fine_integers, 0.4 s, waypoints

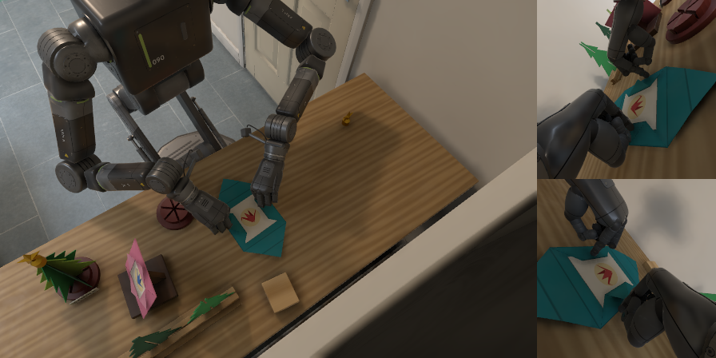R 462 -154 13, 23 4 -97, 91 36 23, 0, tips 21 43 81, 18 45 123, 6 44 74, -10 40 66, -22 38 60. L 491 -29 18, 31 -17 -93, -34 90 -27, 0, tips 21 -44 80, 17 -50 125, 6 -44 74, -10 -40 66, -22 -38 59. Camera 779 -299 928, -33 32 -89, 67 74 2
46234,-15395,1350,16730,24401,2434,0,2087,4334,8050,1772,4474,12341,594,4375,7446,-982,4016,6605,-2238,3841,5968,49124,-2938,1848,-5545,27883,-3314,0,2066,-4431,8022,1705,-5029,12533,609,-4373,7434,-1007,-4000,6622,-2242,-3849,5945

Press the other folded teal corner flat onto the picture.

46127,-15398,-10,16949,24379,2221,0,2054,4466,7985,1571,5384,12639,581,4423,7498,-986,4015,6669,-2236,3841,5960,48129,-144,1848,-5500,27919,-3252,0,2106,-4406,8057,1667,-4783,12446,608,-4372,7427,-1016,-3998,6562,-2237,-3851,5937
